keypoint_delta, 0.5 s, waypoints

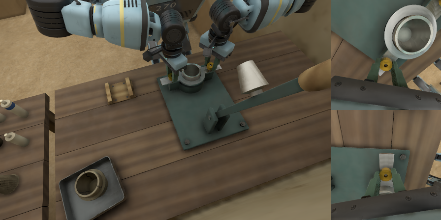R 7 526 437, 0 100 -1, -55 1 83, 27. L 162 525 487, 0 100 0, -70 0 71, 27. Base. Camera 602, -3 88 48, 100 4 0

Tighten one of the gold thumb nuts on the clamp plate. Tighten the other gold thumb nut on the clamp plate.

R498500500526499504481501493 L500500499479499491520500512 B500500500
